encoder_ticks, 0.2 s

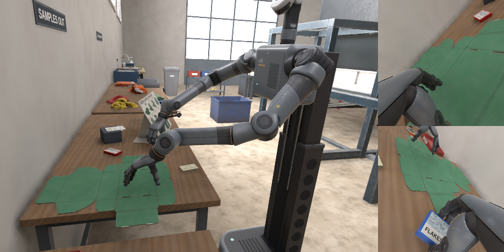R joints 32 62 -56 86 82 -31 -22, 588 -308 62, 0 0 -100, 76 65 0, 50, tips 17 14 123, 27 81 125, 6 81 125, -16 81 121. L joints 37 16 -38 57 29 -43 12, 697 110 55, 1 -1 -100, -93 37 -1, 96, tips 17 13 122, 29 -105 124, 6 -108 124, -18 -107 121. Torso joints 788. Base. Camera 739 980 563, -24 -92 -30, -97 24 4
2407,2754,1408,3022,2981,1697,1802,50,17,14,123,27,81,125,6,81,125,-16,81,121,2473,2235,1618,2700,2376,1561,2184,96,17,13,122,29,-105,124,6,-108,124,-18,-107,121,788,0,0,2048

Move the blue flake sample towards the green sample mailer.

2415,2724,1399,3003,2829,1717,2009,35,17,29,122,26,72,124,6,76,123,-15,79,121,2473,2235,1618,2699,2377,1561,2184,96,17,12,122,29,-106,123,6,-108,124,-18,-107,121,789,0,0,2048
